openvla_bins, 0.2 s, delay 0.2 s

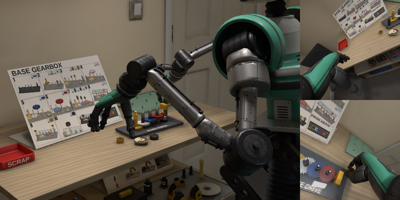R 59 10 1739, -1 96 27, -57 -23 79, 0, tips 20 42 122, 17 64 124, 6 45 63, -10 43 55, -22 42 51. L -95 85 1168, 0 96 28, 80 16 -57, 96, tips 15 12 123, 21 -106 124, 4 -106 125, -13 -107 122, -28 -104 102. Base. Camera 580, 0 -96 -28

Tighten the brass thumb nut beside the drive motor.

128 128 128 128 128 128 0 128 129 127 128 128 128 128 128 128 128 128 128 128 128 128 128 128 128 128 128 128 255 128 128 128 128 128 128 128 128 128 128 128 128 128 128 128 128 128 128
